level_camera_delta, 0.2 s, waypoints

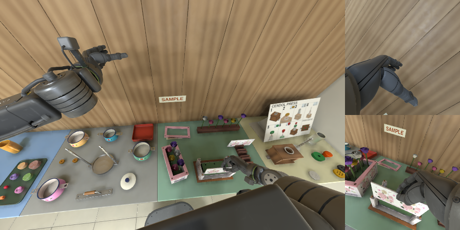R 251 584 185, -47 88 -2, -6 -1 100, 0, tips 13 32 104, 20 44 105, 5 44 105, -8 34 50, -17 32 47. L -181 133 378, 55 3 83, 84 -1 -55, 81, tips 13 10 103, 18 -89 104, 3 -90 105, -11 -90 102, -24 -88 86. Base. Camera 755, 0 74 67, 100 0 0

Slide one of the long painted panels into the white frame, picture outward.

R500511500501500500500t501507498i499496499m500497498r500500499l500501500 L500500500500500500500 B500500500
